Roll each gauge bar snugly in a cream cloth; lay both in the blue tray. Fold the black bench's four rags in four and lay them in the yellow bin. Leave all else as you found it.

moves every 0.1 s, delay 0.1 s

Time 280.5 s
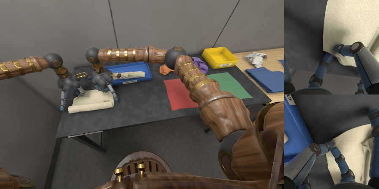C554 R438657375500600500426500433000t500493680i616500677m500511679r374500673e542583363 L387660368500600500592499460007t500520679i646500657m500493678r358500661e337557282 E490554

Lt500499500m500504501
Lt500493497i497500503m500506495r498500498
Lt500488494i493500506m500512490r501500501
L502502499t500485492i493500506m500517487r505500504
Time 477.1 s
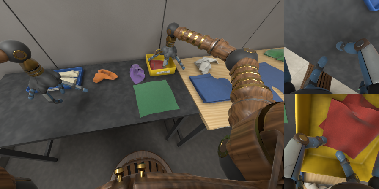C554 R550654436500600500538500592040t500470679i646500658m500530679r354500658e610578350 L382631343500600500484500599041t500530679i646500657m500470679r354500658e334529256 E490554

hold
hold
R501499499
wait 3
R500504499
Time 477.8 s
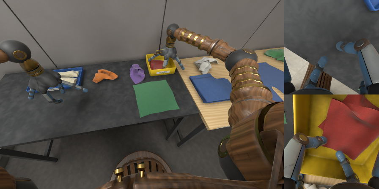C554 R550654436500600500538500592040t500470679i646500658m500530679r354500658e610579350 L382631343500600500484500599041t500530679i646500657m500470679r354500658e334529256 E490554

R500507499
R501505499
R501501499
hold
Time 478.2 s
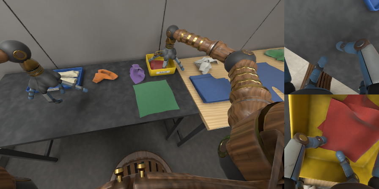C554 R550657436500600500538500592040t500470679i646500658m500530679r354500658e610580350 L382631343500600500484500599041t500530679i646500657m500470679r354500658e334529256 E490554

hold
R501500498
R501501499
R501502499
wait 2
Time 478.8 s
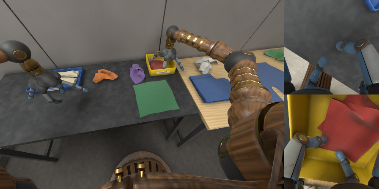C554 R550657436500600500538500592040t500471679i646500658m500530679r354500658e610580350 L382631343500600500484500599041t500530679i646500657m500470679r354500658e334529256 E490554

R500502499
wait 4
Rm501500500
hold
Rt500499501m501501500
hold
hold
Rt500504500m500496500
Rt500505500
Rt500505500m500495500
Rt500504500m500496500
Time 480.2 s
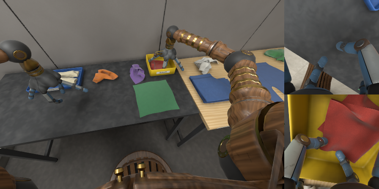C554 R550657436500600500538500592033t500475679i646500658m500527679r354500658e610581351 L382631343500600500484500599041t500530679i646500657m500470679r354500658e334529256 E490554

Rt500504500m500496500
Rt500504500m500496500
R501502499t500504501m500496501
Rt500503501m500496501
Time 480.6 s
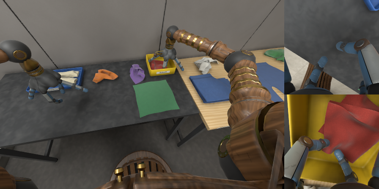C554 R550657436500600500538500593022t500481678i646500658m500522678r354500658e610581351 L382631343500600500484500599041t500530679i646500657m500470679r354500658e334529256 E490554

Rt500504500m500496500
Rt500504500m500495500
Rt500504500m500495500
Rt500503501m500496501
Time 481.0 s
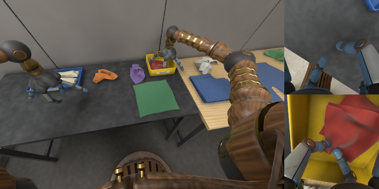C554 R550657436500600500538500592011t500486678i646500658m500517679r354500658e610581351 L382631343500600500484500599041t500530679i646500657m500470679r354500658e334529256 E490554

Rt500503501m500496501
Rt500504500m500495500
R501502498t500505500m500494500
Rt500502499m500497498
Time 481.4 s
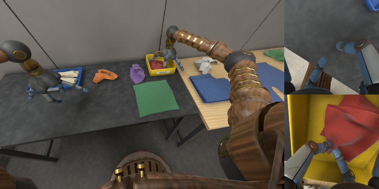C554 R550657436500600500538500592002t500490679i646500658m500512680r354500658e610580351 L382631343500600500484500599041t500530679i646500657m500470679r354500658e334529256 E490554

Rt500508496i497500503m500488494r503500503
R501503499t500514492i494500505m500480488r507500506
R501502499t500517490i492500506m500475485r508500506
Ri492500506r508500506
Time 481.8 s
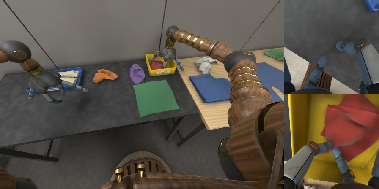C554 R550657436500600500538500593001t500491680i643500660m500511680r357500660e610580351 L382631343500600500484500599041t500530679i646500657m500470679r354500658e334529256 E490554

Ri492500506r508500506
R500502498i492500505r508500505
Ri492500505r508500505
Ri492500505r508500505 L501499499
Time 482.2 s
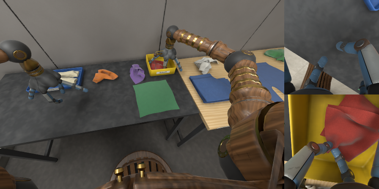C554 R550657436500600500538500592001t500491680i633500667m500511680r367500668e610580351 L382631343500600500484500599041t500530679i646500657m500470679r354500658e334529256 E490554

R500503498i492500505r508500505
Ri492500504r509500505
R499502498i492500504r509500504
Ri493500504r507500503
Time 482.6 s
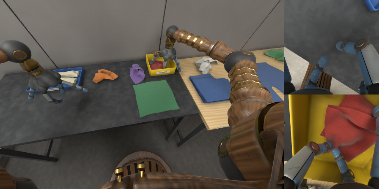C554 R549657436500600500538500592001t500491680i622500674m500511680r379500674e610581351 L382631343500600500484500599041t500530679i646500657m500470679r354500658e334529256 E490554

Ri495500503
R500503498
R499503497i498500501r501500501
hold
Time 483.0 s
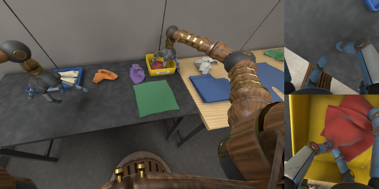C554 R549657436500600500538500592000t500491680i617500677m500511680r384500676e610581351 L382631343500600500484500599041t500530679i646500657m500470679r354500658e334529256 E490554

R500502498
hold
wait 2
R500498499
R500496499
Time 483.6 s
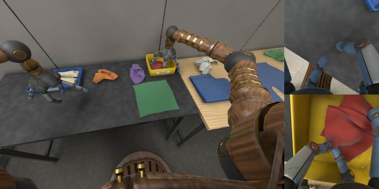C554 R549657435500600500538500592001t500491680i616500677m500511680r384500677e610581350 L382631343500600500484500599041t500530679i646500657m500470679r354500658e334529256 E490554

R500493499
R500488498
R500485498
R501485499
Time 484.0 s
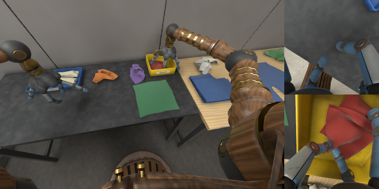C554 R549653435500600500538500593001t500491680i616500677m500511680r384500677e610579350 L382631343500600500484500599041t500530679i646500657m500470679r354500658e334529256 E490554

R501485499
R501486499
R500487500
R500489500e496491503
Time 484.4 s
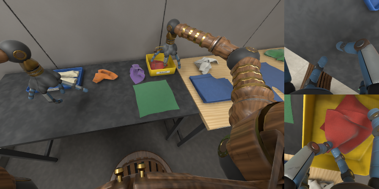C554 R549647435500600500538500593001t500491680i616500677m500511680r384500677e611577350 L382631343500600500484500599041t500530679i646500657m500470679r354500658e334529256 E490554

R501492499e496494503
R501494498
hold
hold
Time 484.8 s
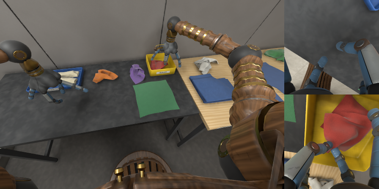C554 R549644435500600500538500592001t500491680i616500677m500511680r384500677e611574351 L382631343500600500484500599041t500530679i646500657m500470679r354500658e334529256 E490554

hold
hold
R499493500 L498499499
R497485501500499500500 L496499498
R494477502500498500500 L493499497
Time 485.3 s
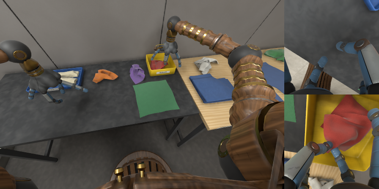C554 R548643435500600500538500592000t500491680i616500677m500511680r384500677e611574351 L382631343500600500484500599041t500530679i646500657m500470679r354500658e334529255 E490554

R492473503500497500500 L491499497
R492469503500497500500e487482507 L490499497e500502501
R492467503500497500500e487480507 L489498497e499502497
R492465503500497500500e486482507 L489498497
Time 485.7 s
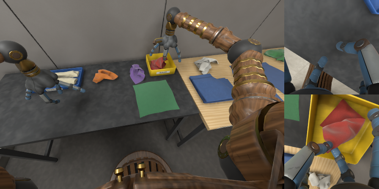C554 R545632437500600500534500594000t500491680i616500677m500511680r384500677e608568353 L378631342500600499484501599041t500530679i646500657m500470679r354500658e333529253 E490554

R492466503500496500500e484483507 L490499497
R492466503500496500500e485481506 L490499497
R494466502500497500500 L489499497
R494463501500496500500 L489497497
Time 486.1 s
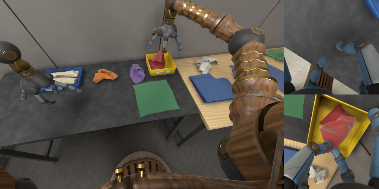C554 R541617439500600499529500596000t500491680i616500677m500511680r384500677e603559355 L373631341500600500484501599041t500530679i646500657m500470679r354500658e333530250 E490554

R496466499500494500500 L490499496
R496465498500493500500 L489498497
R498464498500494500500e488479501 L489498497
R499465497500494500500 L490498497
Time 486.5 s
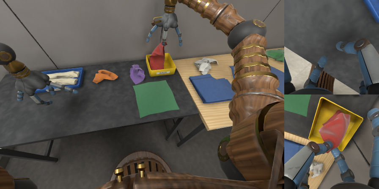C554 R539602439500600500521500598000t500491680i616500677m500511680r384500677e599552356 L368631341500600500484500599041t500530679i646500657m500470679r354500658e332530247 E490554

R499464496500493500500 L490498497
R498464496500493500500e489472498 L490498498
R497466494500493499500e489468496 L490499498
R494467490500492500500 L489499497
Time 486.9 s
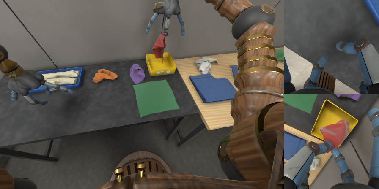C554 R538583438500600500509500600000t500491680i616500677m499511680r384500677e596537354 L362630340500600500484500599041t500530679i646500657m500470679r354500658e332530243 E490554

R490471485500491500500 L489499497
R486479480500490500500 L490498497
R483486475500490500500 L490498497
R481493473500490500500e500497499 L490498497
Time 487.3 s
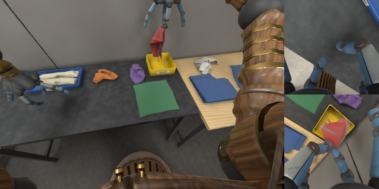C554 R533573432501600500497500600000t500491680i616500677m499511680r384500677e595533353 L358630339500600500484500599041t500530679i646500657m500470679r354500658e331531242 E490554

R479498472499491500500e498497500 L490498497
R478500472499491501500 L489498497
R479500472499491501500 L489498497
R480501472499491500500 L490499497
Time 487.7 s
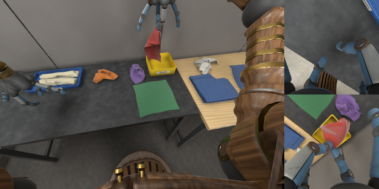C554 R523571420501600501482500598000t500491680i616500677m499511680r384500677e597531352 L353629338500600500484500599041t500530679i646500657m500470679r354500658e331531239 E490554

R480501472499492500500 L490498498
R479501472499492501500e495501502 L490498498
R479501472499491501500 L490498497
R479500472499491501500 L490498496
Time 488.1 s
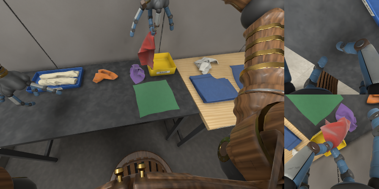C554 R513572408501600500469500595000t500491680i616500677m498511680r384500677e596532352 L348629337500600500484500599041t500530679i646500657m500470679r354500658e331532237 E490554

R479500472499491500500 L490498497
R479501472500491500500 L490499498
R479501473500491501500e491499503 L489499498
R480500472499491501500 L490498497
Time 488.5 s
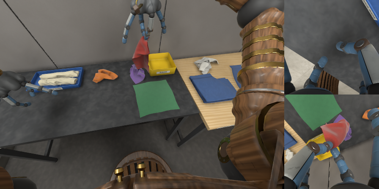C554 R503572396501600501456500590000t500491680i616500677m498511680r384500677e594532354 L343629337500600500484500599041t500530679i646500657m500470679r354500658e331532236 E490554

R480500472499492500500 L490498497
R479501472499492500500 L490498497
R479501472499491500500 L490498497
R479503473500491501500e485502505 L490498497
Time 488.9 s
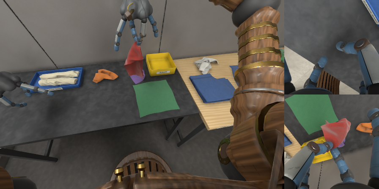C554 R492573383501600500443500582000t500491680i616500677m497511680r384500677e587532356 L337628336500600500484500599041t500530679i646500657m500470679r354500658e331533234 E490554

R479506474500491501500e484502505 L490498497
R479510475499490500500e482505506 L490498497
R479513478499490500500 L490499497
R482513482500491501500 L491499497
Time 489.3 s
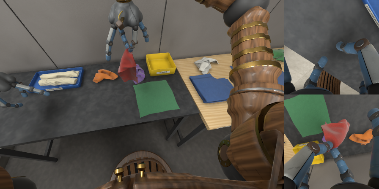C554 R483576373501600500433500574000t500491680i616500677m497511680r384500677e582532357 L332628335500600500484500599041t500530679i646500657m500470679r354500658e330533233 E490554

R486511486500493501500 L493498498
R491509489499495500500 L496498498
R494506492499496500500 L498498498
R497502496500498501500
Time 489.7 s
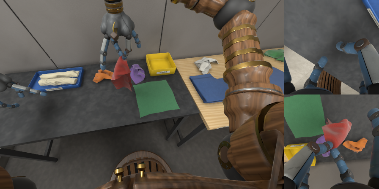C554 R476582367501600500425501566000t500491680i616500677m497511680r384500677e576536360 L329628334500600500484500599041t500530679i646500657m500470679r354500658e331534232 E490554

hold
hold
R502499499
hold
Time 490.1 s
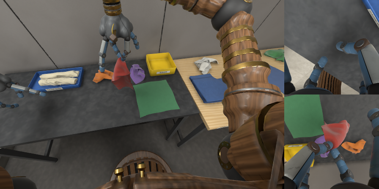C554 R475582366500600500424500565000t500491680i616500677m497511680r384500677e576536360 L328628334500600500484500599041t500530679i646500657m500470679r354500658e331534232 E490554

R502499499
R503499499
hold
hold
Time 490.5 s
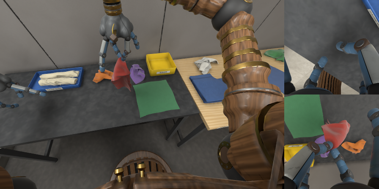C554 R475582366500600500424500565000t500491680i616500677m497511680r384500677e577536360 L328628334500600500484500599041t500530679i646500657m500470679r354500658e331534232 E490554

hold
hold
hold
hold
